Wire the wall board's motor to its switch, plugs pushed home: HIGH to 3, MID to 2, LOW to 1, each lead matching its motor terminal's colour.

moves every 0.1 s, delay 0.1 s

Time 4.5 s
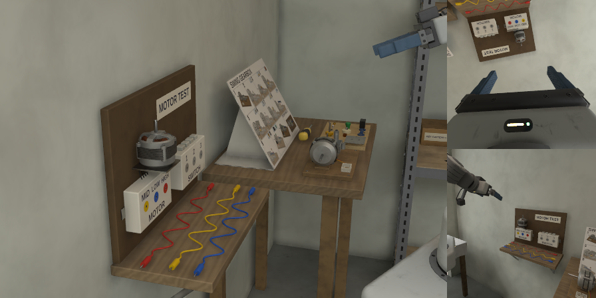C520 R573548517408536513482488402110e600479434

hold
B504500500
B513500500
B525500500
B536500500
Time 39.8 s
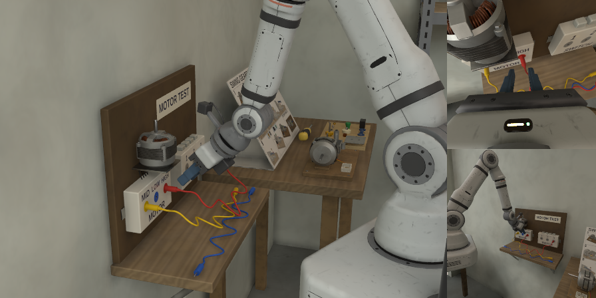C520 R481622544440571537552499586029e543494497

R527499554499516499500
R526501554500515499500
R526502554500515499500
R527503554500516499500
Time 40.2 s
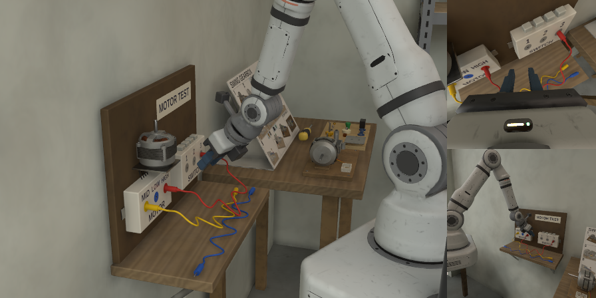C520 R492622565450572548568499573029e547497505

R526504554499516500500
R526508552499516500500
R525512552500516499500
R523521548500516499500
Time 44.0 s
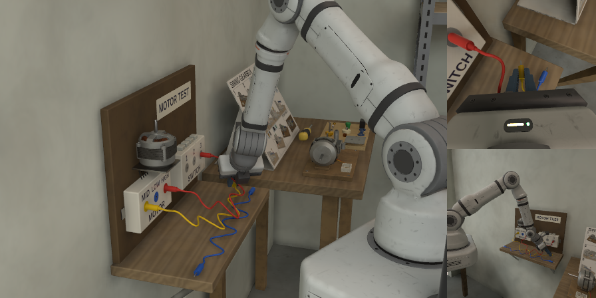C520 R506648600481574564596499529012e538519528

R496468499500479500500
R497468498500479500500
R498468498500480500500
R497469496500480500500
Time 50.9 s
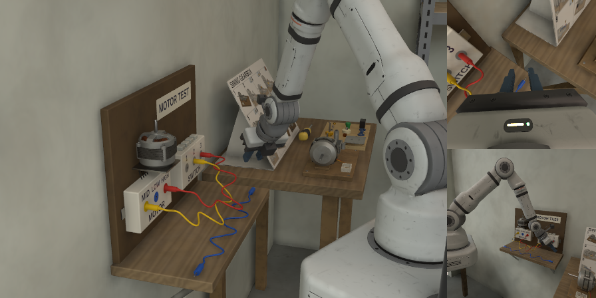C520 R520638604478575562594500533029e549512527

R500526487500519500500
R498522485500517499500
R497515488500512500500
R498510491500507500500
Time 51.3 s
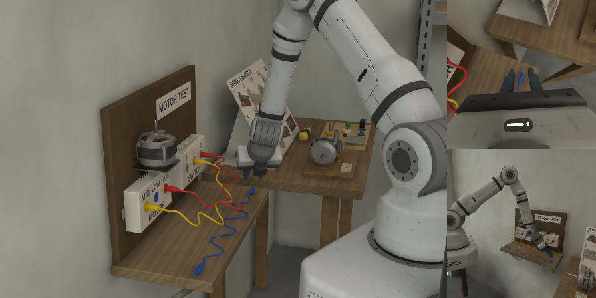C520 R519648599494575566600499510029e540518528

R499506495
R499504496
hold
R500500500
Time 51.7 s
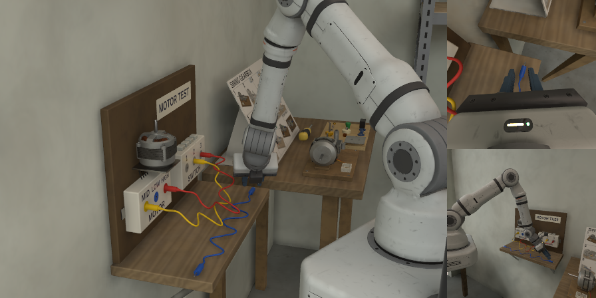C520 R519650597497575566600499506029e539519528

hold
hold
hold
R500505502
R500510504
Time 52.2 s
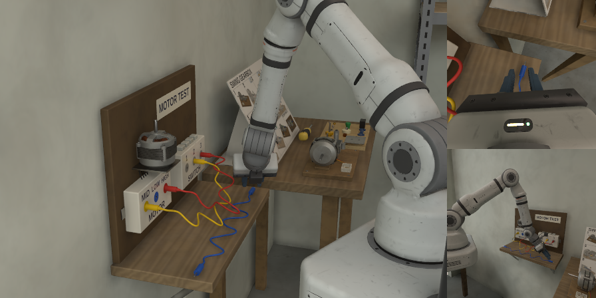C520 R519650597497575566600499506029e539520528

R500513505
R500512505
R500510504
R500508504
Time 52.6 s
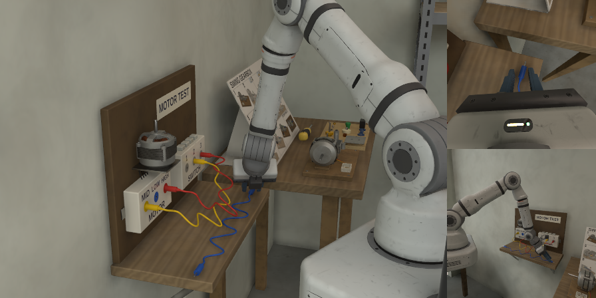C520 R519656600497575566600499506029e538524531

R500505502
hold
hold
R500501500499500500471
hold
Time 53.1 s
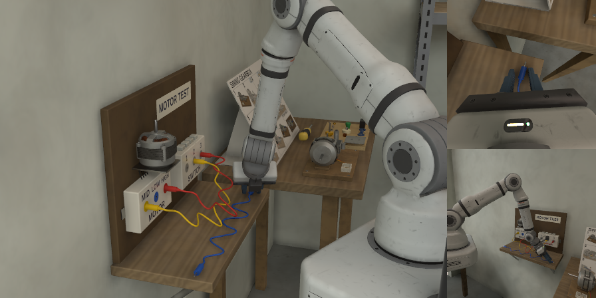C520 R519657600497575566600499506029e537525532

hold
hold
hold
hold
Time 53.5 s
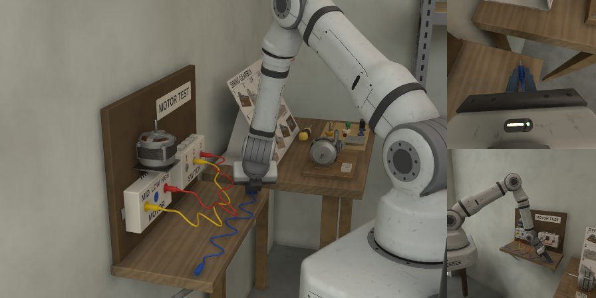C520 R519657600497576565600499506012e538525532

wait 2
R498491500
R496481501500498500500
R495470501500491500500
R494466499500484500500
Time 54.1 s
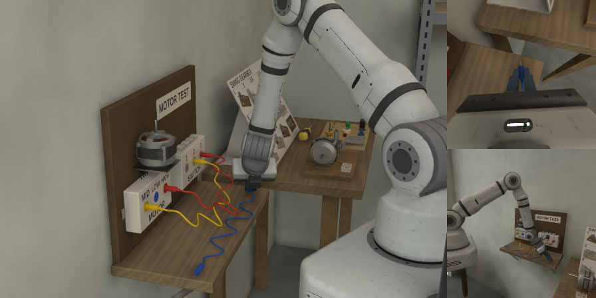C520 R518652600495576565600499508011e540520529

R493464499500481500500
R492464498500480500500
R491464498500480500500
R491465496500480500500
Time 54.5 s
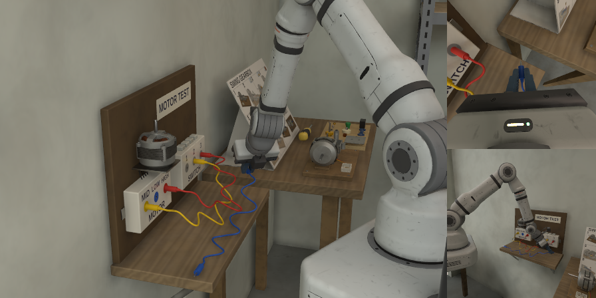C520 R515638600479576562594499533011e548510524

R488467490500480500500
R485472484500480500500
R483479476500479500500
R482487471500479500500
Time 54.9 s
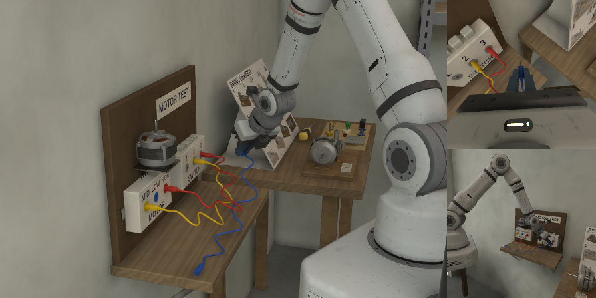C520 R510625596463576554582499557011e553502517

R481494468500479500500
R480498467500480500500
R480502467500480500500
R481505468500480500500
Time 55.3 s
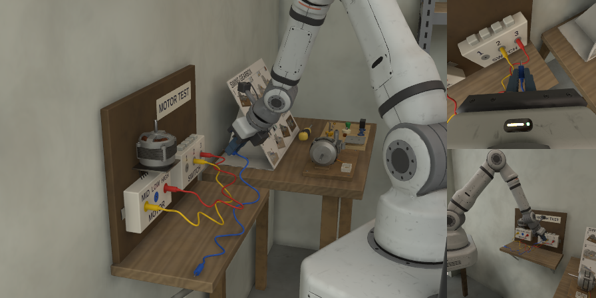C520 R502623583449576542563499578011e554499514

R481512473500479500500
R481518480499480500500
R479518492499482500500
R478514501500486500500
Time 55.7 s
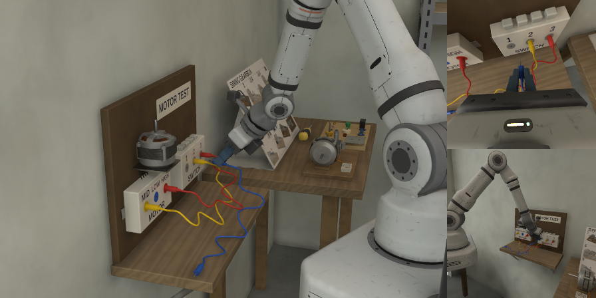C520 R495628573440576526539500592011e550503518

R481507504500492500500
R487503504500497500500
R492499503
R495499502
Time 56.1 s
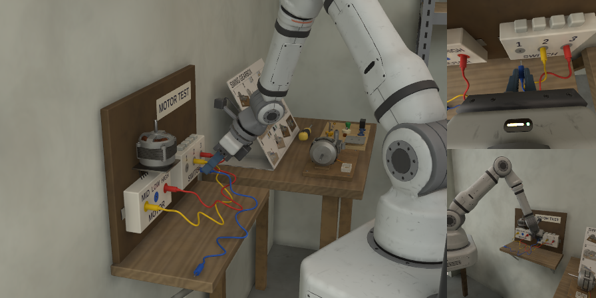C520 R488631574438576519529500596011e547507520

hold
hold
hold
R496500501
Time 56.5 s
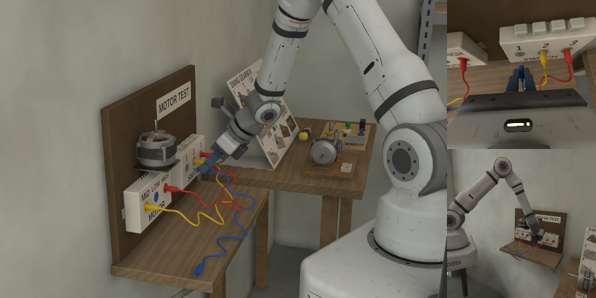C520 R487631575438576519529500596011e547507520

R491500503
R489500503
R491499503
R494499502
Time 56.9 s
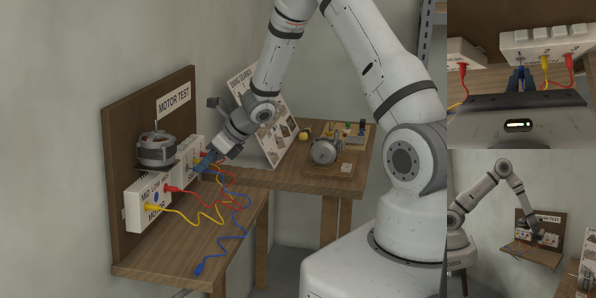C520 R483631576438576519530500596011e545508520

R494499502
hold
hold
hold
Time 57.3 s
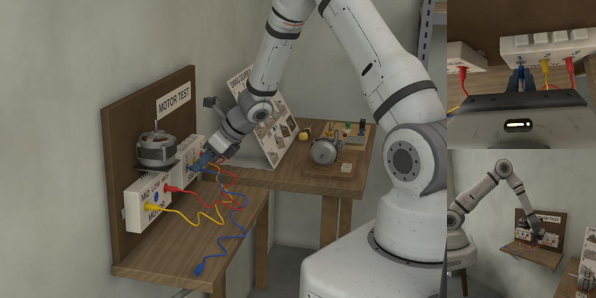C520 R482631576438576519530500596011e544508520

R496500501
R494500502
R492500502
R491500503
R489500503
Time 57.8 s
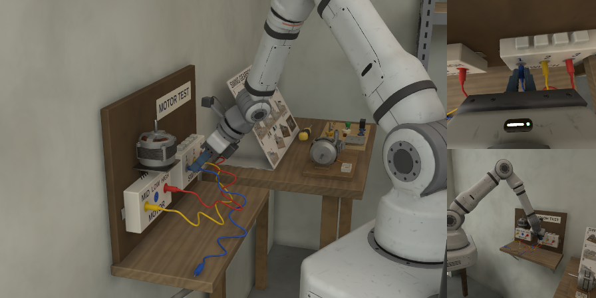C520 R481631577438576519530500595011e544509520

R489500503
hold
hold
hold
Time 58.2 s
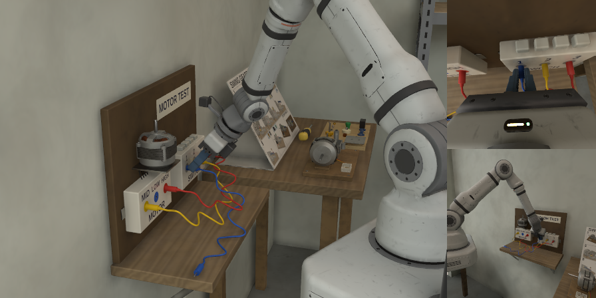C520 R480631577439577519530500595012e543509520

R496500501
R501500499501500502500
R502500499
hold
